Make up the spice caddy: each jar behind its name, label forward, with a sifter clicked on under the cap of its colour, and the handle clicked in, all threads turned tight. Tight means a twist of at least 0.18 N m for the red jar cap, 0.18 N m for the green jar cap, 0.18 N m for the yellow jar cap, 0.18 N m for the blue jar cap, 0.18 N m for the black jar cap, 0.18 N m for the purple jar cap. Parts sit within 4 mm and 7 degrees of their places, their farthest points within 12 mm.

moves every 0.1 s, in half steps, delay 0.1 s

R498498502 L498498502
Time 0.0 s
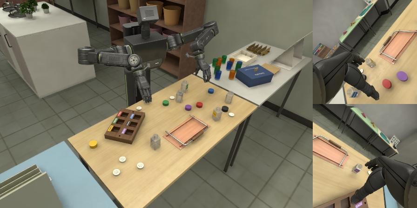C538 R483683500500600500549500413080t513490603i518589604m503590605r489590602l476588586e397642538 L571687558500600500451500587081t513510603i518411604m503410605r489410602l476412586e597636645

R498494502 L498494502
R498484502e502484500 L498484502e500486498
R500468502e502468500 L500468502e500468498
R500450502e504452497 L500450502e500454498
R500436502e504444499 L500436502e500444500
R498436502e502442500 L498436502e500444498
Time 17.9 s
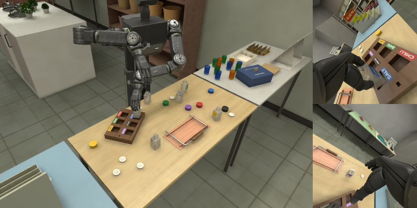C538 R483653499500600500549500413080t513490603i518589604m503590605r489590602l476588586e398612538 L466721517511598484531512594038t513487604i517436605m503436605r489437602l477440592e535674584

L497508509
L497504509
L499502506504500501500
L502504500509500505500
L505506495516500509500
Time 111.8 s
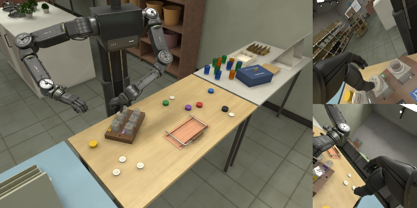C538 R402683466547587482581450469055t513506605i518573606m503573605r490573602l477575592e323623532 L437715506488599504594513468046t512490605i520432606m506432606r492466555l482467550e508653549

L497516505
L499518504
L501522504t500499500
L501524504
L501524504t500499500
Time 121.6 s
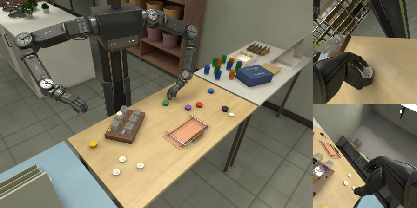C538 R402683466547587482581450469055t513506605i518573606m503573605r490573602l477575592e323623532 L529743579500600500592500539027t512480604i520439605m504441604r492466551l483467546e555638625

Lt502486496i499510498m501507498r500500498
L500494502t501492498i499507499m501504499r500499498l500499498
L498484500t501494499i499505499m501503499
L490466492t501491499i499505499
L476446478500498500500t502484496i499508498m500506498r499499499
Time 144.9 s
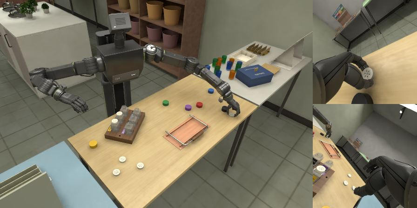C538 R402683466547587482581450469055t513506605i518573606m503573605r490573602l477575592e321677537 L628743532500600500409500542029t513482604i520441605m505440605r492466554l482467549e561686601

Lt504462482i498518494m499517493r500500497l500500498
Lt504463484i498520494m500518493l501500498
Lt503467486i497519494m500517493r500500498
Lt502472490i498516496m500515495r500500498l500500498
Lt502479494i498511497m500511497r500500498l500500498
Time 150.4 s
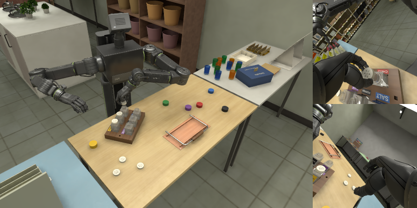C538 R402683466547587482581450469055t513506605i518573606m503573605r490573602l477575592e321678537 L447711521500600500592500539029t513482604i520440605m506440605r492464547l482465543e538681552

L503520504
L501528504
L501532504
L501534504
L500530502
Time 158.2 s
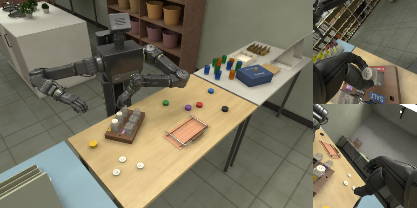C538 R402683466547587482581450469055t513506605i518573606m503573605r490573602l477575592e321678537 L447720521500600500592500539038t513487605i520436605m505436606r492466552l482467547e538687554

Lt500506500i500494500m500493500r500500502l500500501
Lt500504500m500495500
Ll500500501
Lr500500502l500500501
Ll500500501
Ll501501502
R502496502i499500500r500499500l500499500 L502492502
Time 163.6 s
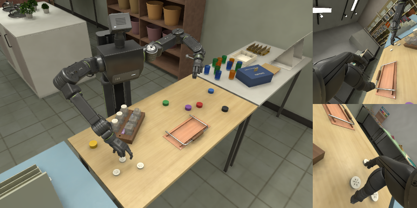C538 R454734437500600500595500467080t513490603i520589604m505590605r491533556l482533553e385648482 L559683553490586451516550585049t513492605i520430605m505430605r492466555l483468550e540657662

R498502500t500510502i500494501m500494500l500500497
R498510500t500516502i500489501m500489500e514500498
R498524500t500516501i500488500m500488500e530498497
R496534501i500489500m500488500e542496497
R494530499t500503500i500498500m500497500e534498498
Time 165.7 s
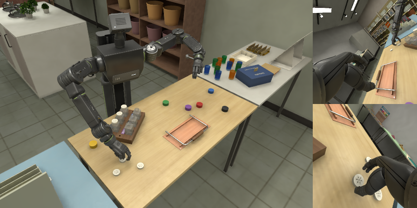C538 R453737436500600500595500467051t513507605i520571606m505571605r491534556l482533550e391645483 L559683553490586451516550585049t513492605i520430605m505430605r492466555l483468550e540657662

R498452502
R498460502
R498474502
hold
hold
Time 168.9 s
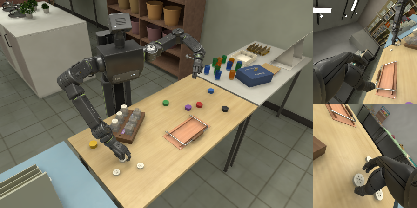C538 R453738436500600500595500467051t513507605i520571606m505571605r491534556l482533550e390647482 L559683553490586451516550585049t513492605i520430605m505430605r492466555l483468550e540657662

R498452502
R498452502
R498460502
R498474500
hold
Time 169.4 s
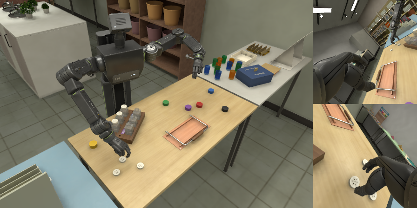C538 R453730436500600500595500467051t513507605i520571606m505571605r491534556l482533550e390641484 L559683554490586451516550585049t513492605i520430605m505430605r492466555l483468550e540657662

hold
R498498500
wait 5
R498506500
R498514500
R498528500
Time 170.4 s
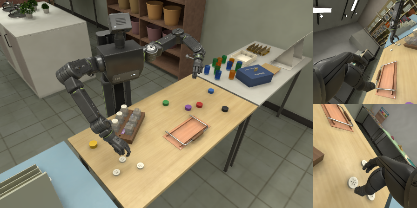C538 R453730436500600500595500467051t513507605i520571606m505571605r491534556l482533550e390641484 L559683554490586451516550585049t513492605i520430605m505430605r492466555l483468550e540657662

R498542500
R498550502
R498542502
R498526502
R498512502
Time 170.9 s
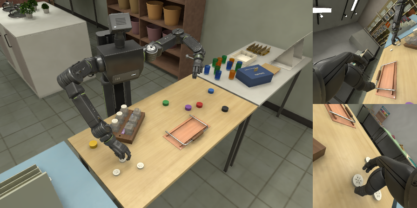C538 R453739436500600500595500467051t513507605i520571606m505571605r491534556l482533550e390647482 L559683553490586451516550585049t513492605i520430605m505430605r492466555l483468550e540657662

hold
hold
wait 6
R498498500
R498490500
R498480500
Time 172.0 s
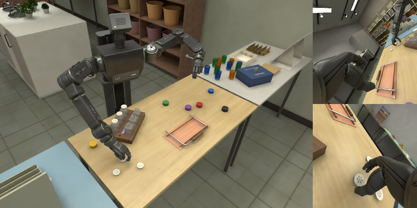C538 R453739436500600500595500467051t513507605i520571606m505571605r491534556l482533550e390647482 L559683553490586451516550585049t513492605i520430605m505430605r492466555l483468550e540657662

R498464502
R498452502
R498452502
R498460500
R498474500
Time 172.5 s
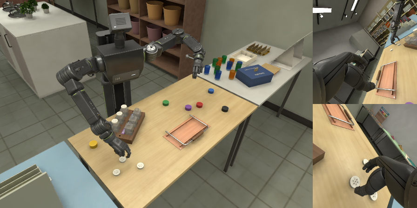C538 R453731436500600499595500467051t513507605i520571606m505571605r491534556l482533550e390642484 L559683554490586451516550585049t513492605i520430605m505430605r492466555l483468550e540657662

hold
hold
hold
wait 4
R498506500
R498514500
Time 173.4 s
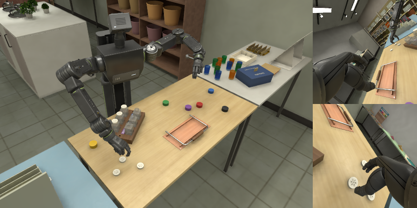C538 R453730436500600500595500467051t513507605i520571606m505571605r491534556l482533550e390641484 L559683554490586451516550585049t513492605i520430605m505430605r492466555l483468550e540657662

R498530500
R498542500
R498550502
R496544503
R496528503
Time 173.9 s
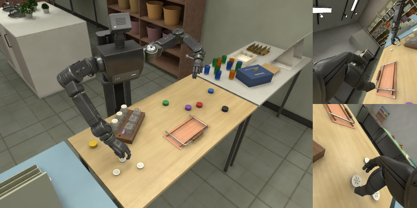C538 R453738436500600500595500467051t513507605i520571606m505571605r491534556l482533550e391646482 L559683553490586451516550585049t513492605i520430605m505430605r492466555l483468550e540657662

hold
hold
hold
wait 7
R498492502
R498482502
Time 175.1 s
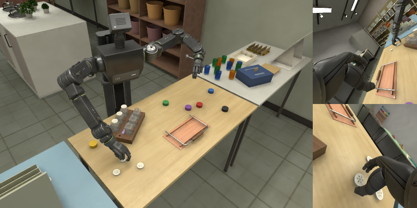C538 R453739436500600500595500467051t513507605i520571606m505571605r491534556l482533550e390647482 L559683553490586451516550585049t513492605i520430605m505430605r492466555l483468550e540657662

R498464502
R498450500
R498450500
R498460500
R498476500
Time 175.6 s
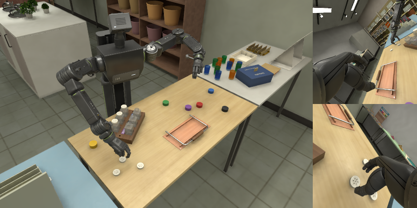C538 R453731436500600499595500467051t513507605i520571606m505571605r491534556l482533550e390641484 L559683554490586451516550585049t513492605i520430605m505430605r492466555l483468550e540657662

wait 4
R498498502
hold
hold
R498504500
R498512500
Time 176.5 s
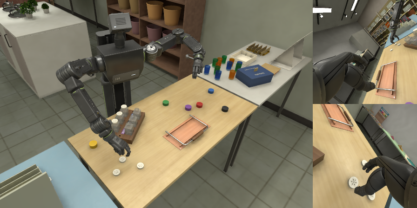C538 R453730437500600500595500467051t513507605i520571606m505571605r491534556l482533550e390641484 L559683553490586451516550585049t513492605i520430605m505430605r492466555l483468550e540657662

R500528500
R500542500
R498550500
R496544503
R496528503
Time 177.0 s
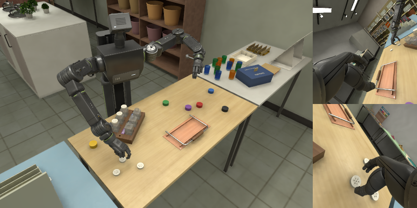C538 R453737436500600500595500467051t513507605i520571606m505571605r491534556l482533550e391646482 L559683553490586451516550585049t513492605i520430605m505430605r492466555l483468550e540657662

hold
hold
hold
hold
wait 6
R498490500
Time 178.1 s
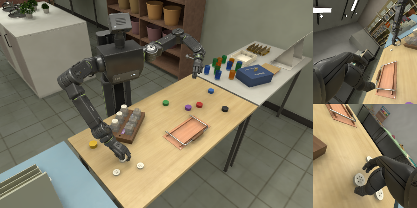C538 R453739436500600500595500467051t513507605i520571606m505571605r491534556l482533550e391647482 L559683553490586451516550585049t513492605i520430605m505430605r492466555l483468550e540657662

R498480502
R498464502
R498452502
R498452500e493472509
R498460500
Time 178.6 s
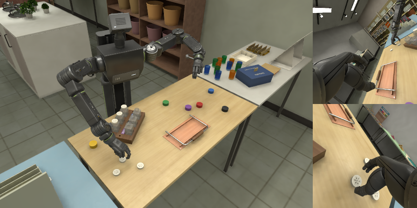C538 R453733437500600499595500467051t513507605i520571606m505571605r491534556l482533550e390643484 L559683554490586451516550585049t513492605i520430605m505430605r492466555l483468550e540657662

R498474500
hold
hold
hold
hold
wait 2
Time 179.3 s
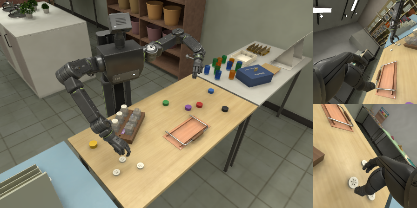C538 R453730437500600500595500467051t513507605i520571606m505571605r491534556l482533550e389641484 L559683553490586451516550585049t513492605i520430605m505430605r492466555l483468550e540657662

hold
R498506500
R498514500
R498528500
R498542500
R498550500
R498544502
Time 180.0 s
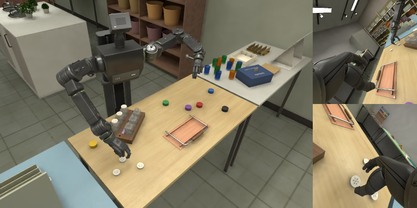C538 R453736436500600500595500467051t513507605i520571606m505571605r491534556l482533550e390645483 L559683553490586451516550585049t513492605i520430605m505430605r492466555l483468550e540657662

R498528502
hold
hold
hold
hold
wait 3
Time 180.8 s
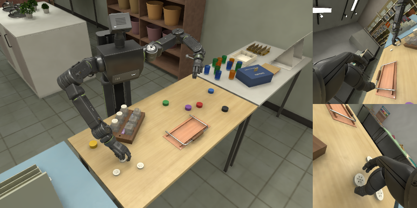C538 R453739437500600500595500467051t513507605i520571606m505571605r491534556l482533550e390648482 L559683553490586451516550585049t513492605i520430605m505430605r492466555l483468550e540657662

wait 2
R498498500
R498490500
R496480501
R496464501
R498452502
R498452502
R498460502
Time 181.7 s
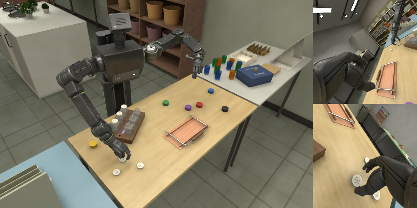C538 R453734436500600499595500467051t513507605i520571606m505571605r491534556l482533550e390643483 L559683553490586451516550585049t513492605i520430605m505430605r492466555l483468550e540657662

hold
R498488500
hold
hold
hold
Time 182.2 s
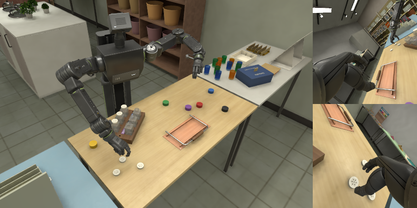C538 R453730436500600500595500467051t513507605i520571606m505571605r491534556l482533550e390641484 L559683553490586451516550585049t513492605i520430605m505430605r492466555l483468550e540657662

R498488500
R498476500
R498454500e492476512
R498432502e487466517
R498410502e484454523
R498396502e484448527
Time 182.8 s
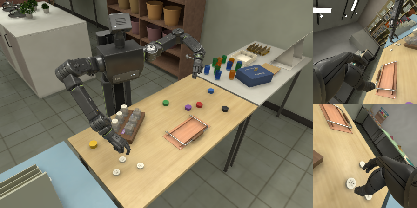C538 R453723436500600500595500467051t513507605i520571606m505571605r491534556l482533550e388635487 L559683553490586451516550585049t513492605i520430605m505430605r492466555l483468550e540657662

R498396502e484452527
R498404502e486458525
R498426500
R498446500
R498470500
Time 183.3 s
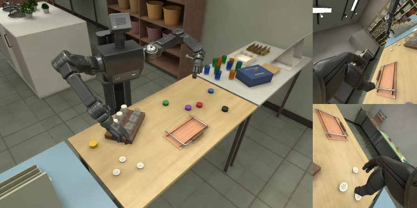C538 R453704436500600500594500467051t513507605i520571606m505571605r491534556l482533550e385627491 L559683554490586451516550585049t513492605i520430605m505430605r492466555l483468550e540657662

hold
R498494500
hold
hold
hold
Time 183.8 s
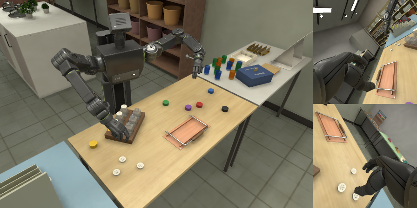C538 R453702436500600500595500467051t513507605i520571606m505571605r491534556l482533550e385626492 L559683553490586451516550585049t513492605i520430605m505430605r492466555l483468550e540657662

R496498501
R487494498497504496500
R472484489497508494500
R450474480496512489500
R426462472495518483500e441492520
R401454466494524477500e422492530
R380450466493530471500e405494539
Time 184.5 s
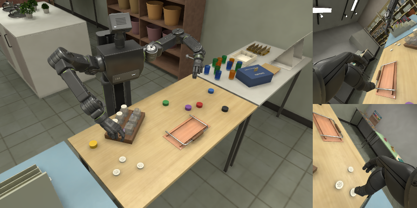C538 R446697433507600497592493461051t513507605i520571606m505571605r491534556l482533550e376625495 L559683553490586451516550585049t513492605i520430605m505430605r492466555l483468550e540657662

R364450467494534465500e388504548
R353458473495538458500e376518556
R349470481496542452500e369538561
R353490493499546445500e365560564
R371516506504546438500e369586563
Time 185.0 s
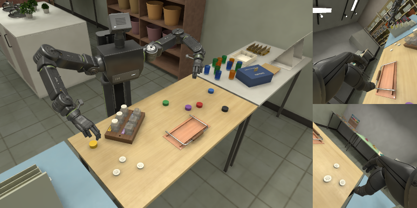C538 R419688426532594488573468440051t513507605i520571606m505571605r491534556l482533550e351630506 L559683553490586451516550585049t513492605i520430605m505430605r492466555l483468550e540657662

R401544517509544434500e380614557
R446568528516538430500e398642546
R495582529526534425500e424664529
R540580518535530419500
R568568494544530413500
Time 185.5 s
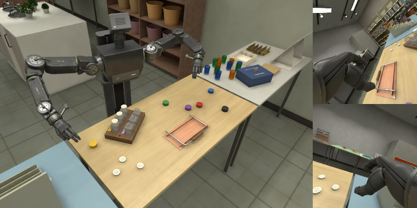C538 R406699430571568482527450418051t513507605i520571606m505571605r491534556l482533550e331657514 L559683553490586451516550585049t513492605i520430605m505430605r492466555l483468550e540657662

R587552473552528414500e522662466
R609544461557524421500e550642449
R636540464552510446500e572612433
R653540480535492490500e582576423
R650536498512472532500e586538424
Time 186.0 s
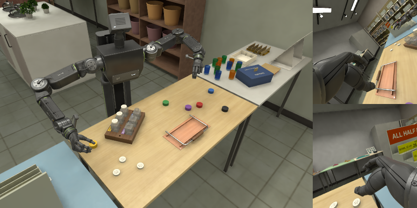C538 R426707424593535488497474403051t513507605i520571606m505571605r491534556l482533550e340685505 L559683553491587451516550585049t513492605i520430605m505430605r492466555l483468550e540657662

R634528513491458563500e579502429
R614516525478446575500e576476432
R595504532469440578500e570454437
R577492537467436577500e567444444
R559482536464434573500e564436450
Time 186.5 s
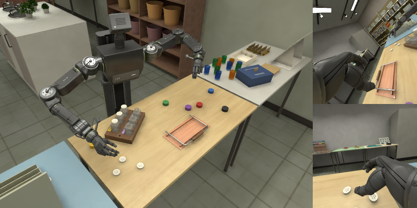C538 R451714429571570510537474411051t513507605i520571606m505571605r491534556l482533550e355681492 L559683553491587451516550585049t513492605i520430605m505430605r492466555l483468550e540657662

R540472534465436569500e558432460
R523466528464438563500e551426467
R510460525467442556500e546428474
R499458518470448552500e540432483
R493458515475454545500e534434488
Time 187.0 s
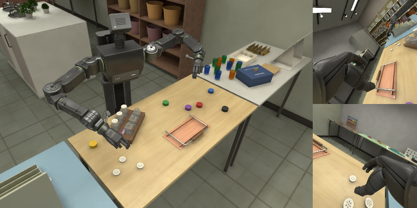C538 R457709435528595511580483443051t513507605i520571606m505571605r491534556l482533550e365667485 L559683553490586451516550585049t513492605i520430605m505430605r492466555l483468550e540657662

R488462510478462538500e529446491
R485466509483470531500e522450496
R487472506488476524500
R489480504493484517500
hold
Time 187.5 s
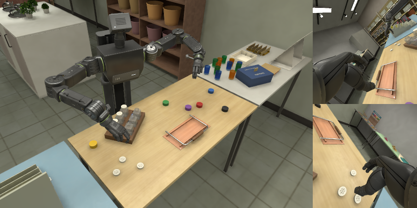C538 R454702436502600501594498466051t513507605i520571606m505571605r491534556l482533550e369658484 L559683553490586451516550585049t513492605i520430605m505430605r492466555l483468550e540657662

R496494503497496505500
hold
hold
R498498500
hold
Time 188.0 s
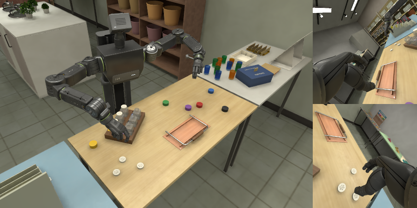C538 R453702436500600500595500467051t513507605i520571606m505571605r491534556l482533550e370658484 L559683553490586451516550585049t513492605i520430605m505430605r492466555l483468550e540657662

R498500500
R498512502
R498526502
R498554502
R498578500e505524495
R498598500
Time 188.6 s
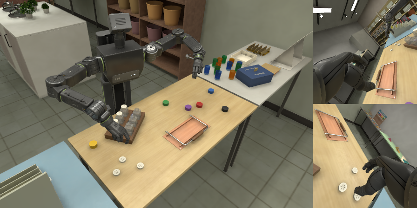C538 R454709436500600500595500467051t513507605i520571606m505571605r491534556l482533550e370660484 L559683554490586451516550585049t513492605i520430605m505430605r492466555l483468550e540657662

R498608500
R496608501
R496602503
R496580503
R498558502
